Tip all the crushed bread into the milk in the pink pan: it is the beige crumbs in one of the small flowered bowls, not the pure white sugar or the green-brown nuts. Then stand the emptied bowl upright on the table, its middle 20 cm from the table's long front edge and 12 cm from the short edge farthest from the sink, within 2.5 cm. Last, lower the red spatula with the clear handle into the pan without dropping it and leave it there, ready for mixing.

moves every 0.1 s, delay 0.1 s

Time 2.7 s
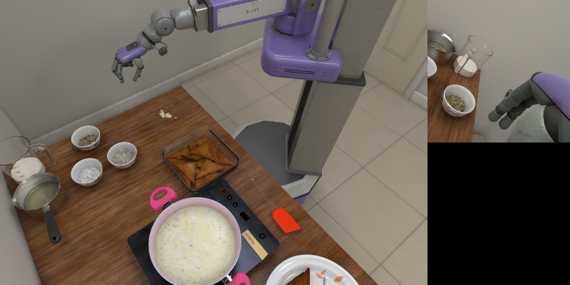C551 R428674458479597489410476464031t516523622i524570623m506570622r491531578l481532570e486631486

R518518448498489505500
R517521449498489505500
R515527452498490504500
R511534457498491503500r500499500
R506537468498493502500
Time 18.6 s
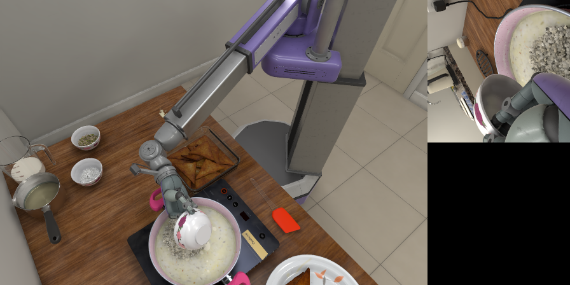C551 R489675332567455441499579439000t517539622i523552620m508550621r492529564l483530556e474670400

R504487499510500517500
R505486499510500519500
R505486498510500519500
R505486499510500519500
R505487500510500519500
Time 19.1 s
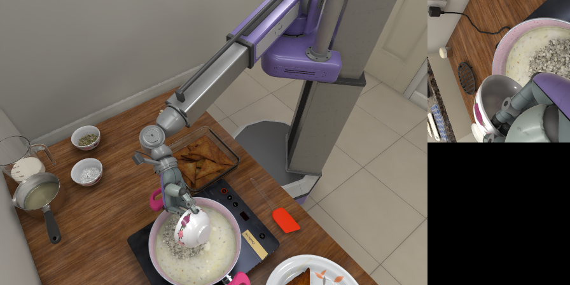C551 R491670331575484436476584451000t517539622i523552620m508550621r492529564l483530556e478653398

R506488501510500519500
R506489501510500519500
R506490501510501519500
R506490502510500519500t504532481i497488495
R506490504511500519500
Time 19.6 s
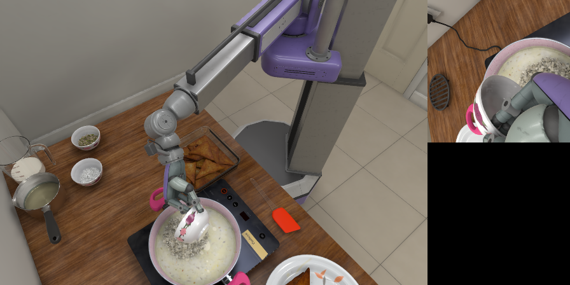C551 R493667331575519436451580466000t517539622i523552620m508550621r492529564l483530556e486636396

R503492507511501519500
R501493513511501519500
R498497521511502518500
R493500533512502517500
R488505544513503516500
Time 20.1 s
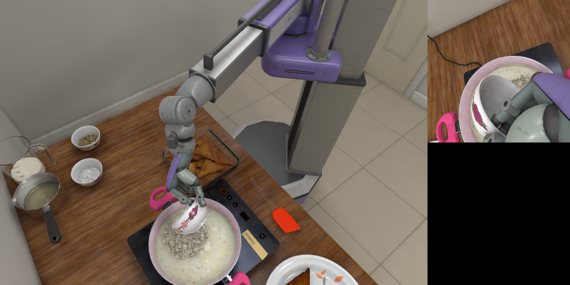C551 R494665335563551442428566480000t516539621i524552620m508550622r492529564l483530556e497624395

R483508552513504516500
R481510556513505515500
R481510556512505515500
R481510556513505515500
R481511557513505515500
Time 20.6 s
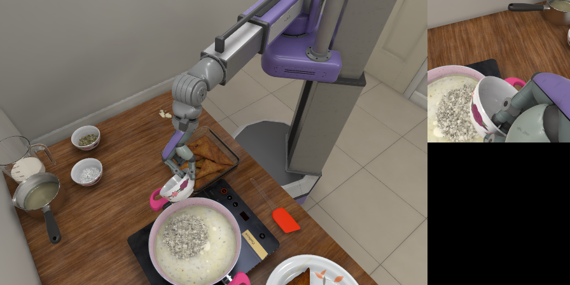C551 R486670359543576452412548497000t516539621i524552620m508551622r492529564l483530556e503621409

R481511556513505514500
R481512556513505514500
R481512556513505515500
R482512556513504515500t505532481i496489496m497487493
R482512556513504515500
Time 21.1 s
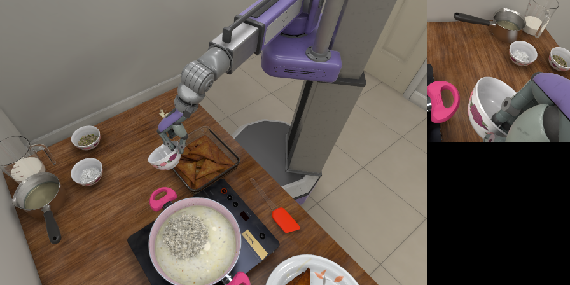C551 R476676385520592467404525512000t516539621i524552620m508551622r492529564l483530556e508625423

R482512557513505515500m498488494
R481513557513505515500i497487494m500492496
R481513556514505515500i497486494m501493497
R481513555513505515500
R482514556513505515500t506530482i499481492m501491495
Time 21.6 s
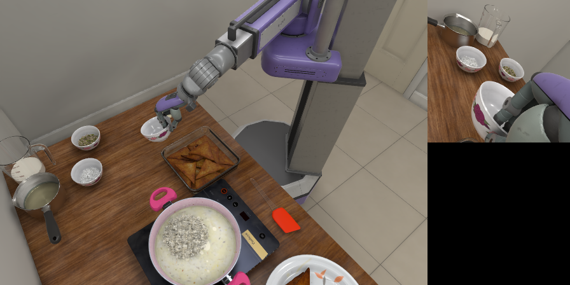C551 R466682412495599486402498521000t515540621i520554621m504552623r492529564l483530556e512633437

R483516555512505514500t506528483i500478490m500490495
R484520551511505512500t505528483i500479490m500489494
R486525548510504510500t504529483i498484493m499487493
R490531543508503508500i497488495
R493534538505502506500m496484491
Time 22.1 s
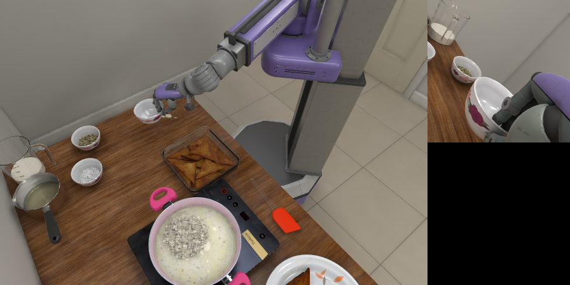C551 R457690437473596505407473526000t516540621i524552620m508553623r492529564l483530556e514645450

R496537532503502504500
R497537527
R499538524
R499536522
R500531519
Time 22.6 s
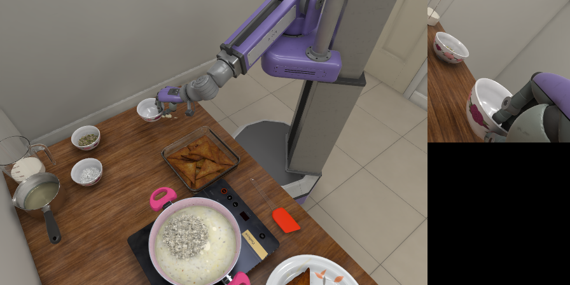C551 R454708452468594511410466526000t516540621i524553621m507553623r492529564l483530556e514661460

R500524515
R500513509
R501505504
hold
hold
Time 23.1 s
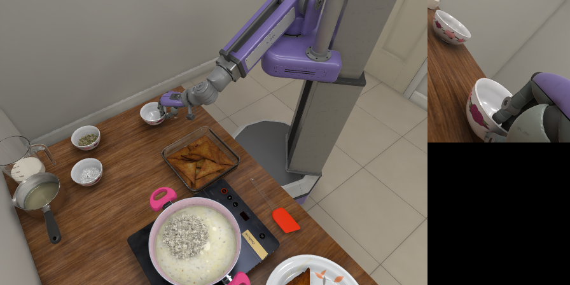C551 R454718458468594511410466526000t516540621i524553621m507552623r492529564l483530556e513669464

hold
R500500501
R500502501
R500504501
R500505500
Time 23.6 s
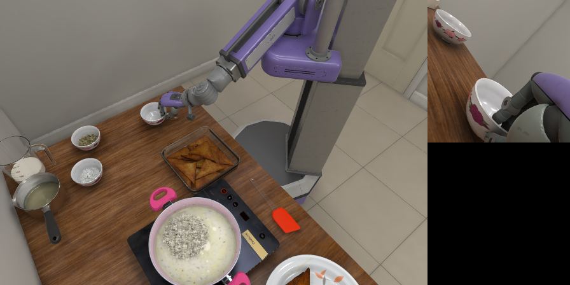C551 R454718458468594511410466526000t516540621i524553621m507552623r492529564l483530556e513670464

R500505500
R501505501
R501505501
R501505501
R499498501
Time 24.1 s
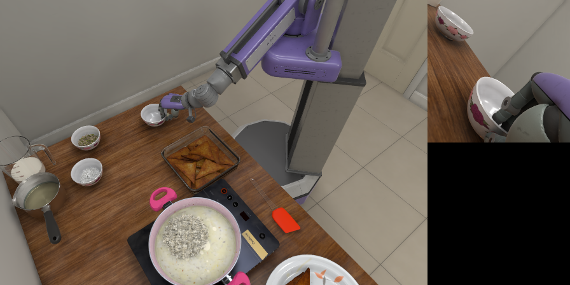C551 R454721458468594511410466526000t516540621i524553621m507552623r492529564l483530556e513672464

hold
Rt503529484
hold
hold
hold
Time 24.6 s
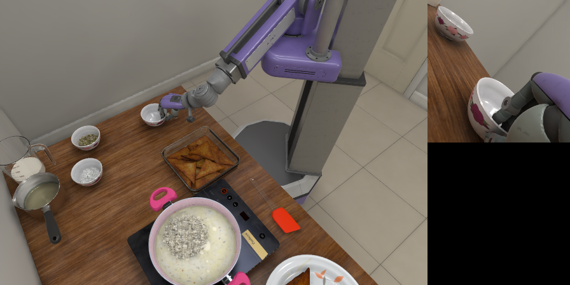C551 R454721458468594511410466526000t516540621i524553621m507552623r492529564l483530556e513672464

Rt501515493i498494498m498492496r500500499
Rt500500499i500501500m501500500r500500501
Rt500499500m500501500r499500500
Rr500500499
Rt500499500i500500501m500501499r500500499
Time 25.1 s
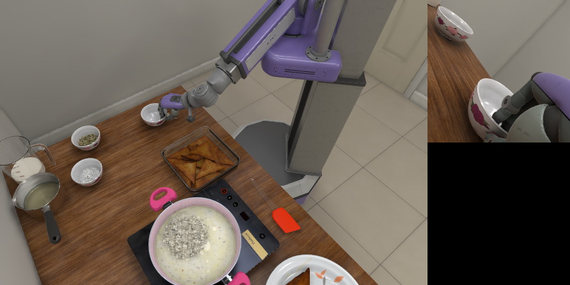C551 R454721458468594511410466526001t516538621i524555621m508554623r492528564l483530557e513672464

hold
Rt500496500i500504501m500505500r500500501l500500501
Rt500492500i499509502m500509500r499501505l500500506
Rt499491500i499510501m499511500r499501505l500499507
Rt499494501m499507500r499503507l500501508
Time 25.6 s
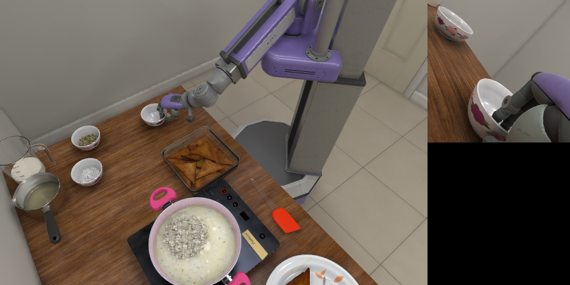C551 R454721458468594511410466526010t516534621i524559622m507559623r492529566l483530558e513672464

Rt499498501i500503500r500501507l500501505
Rr500501506
R502497500r500501504l500501502
R504491500l500502505
R505484498
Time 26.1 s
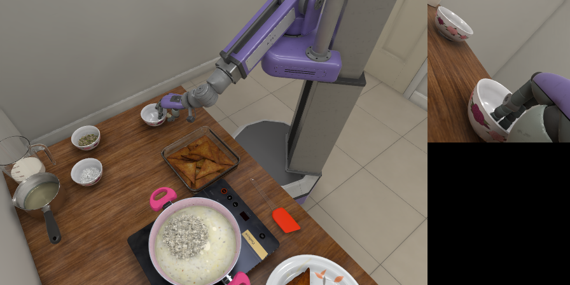C551 R454720458468594511410466526022t515529622i524566623m506566623r492531576l482531566e513672464

R504476496r500500501
R500471493
R495467490l500500501
R492468489
R492473490
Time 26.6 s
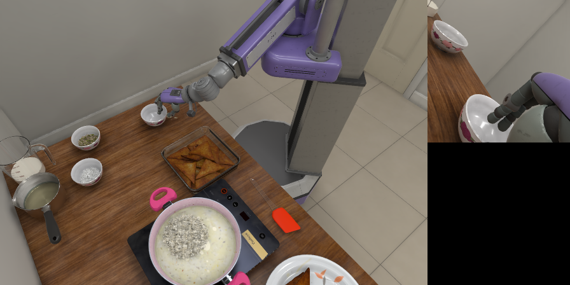C551 R455709455468594511410466526022t515529622i524566623m506566623r492532579l482533570e514663462

R494482493
hold
R499497500
hold
hold
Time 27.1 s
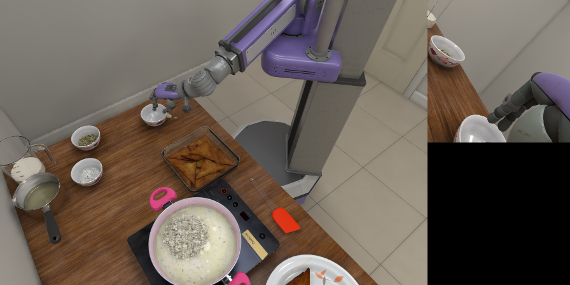C551 R452702451468594511410466526022t515529622i524566623m506566623r492532579l482532570e512657459

hold
hold
R500500501
hold
hold
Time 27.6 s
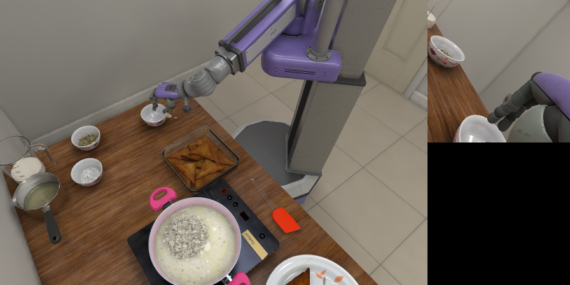C551 R452702452468594511410466526022t515529622i524566623m506566623r492532579l482532570e512657459

hold
R505494488500497499500t500498500i500503500m500503500
R510489474501495498500t500494500i500508500m500506500
R516483459501493497500t500491500i500510500m500509500
R520481453500492496500t500489500i500510500m500510500
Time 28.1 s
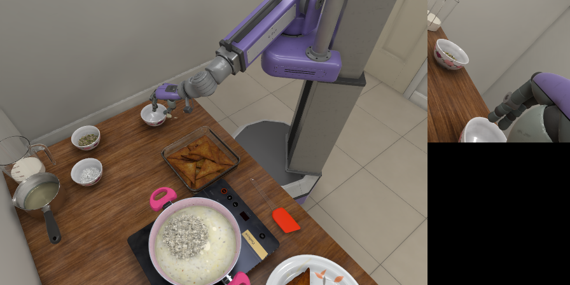C551 R454700447469594510409467523027t515527622i524569623m506569623r492532579l482532570e513655457

R523480450500490496500t500489500i500510500m500511500
R526481450500490496500t500489500i500510500m500511500
R528482451500490496500t500488500i500510499m500511500
R530483452499491496500i500507499m500508500
R533484453499490495500
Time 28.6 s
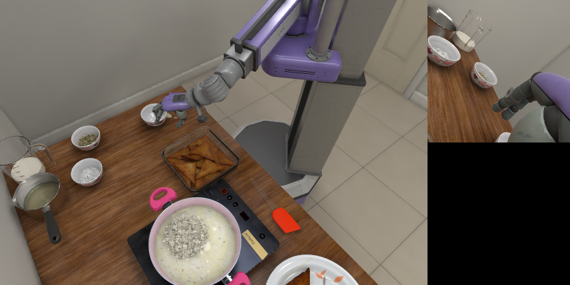C551 R465692424473596508404472509061t515510622i524586623m506586623r492532579l482532570e520647442

R535487455500490495500
R537488456500490496500i500501500
R539491458500491496500
R542493458499490495500
R544495460500490495500
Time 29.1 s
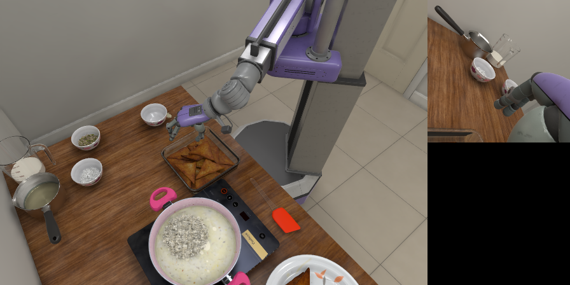C551 R482686402479598504402479495070t515505622i524590623m507590623r492532579l482532570e531640428

R545498462500490495500
R545500464500491496500
R547502466500491496500
R548504467500491496500
R550506469499490495500
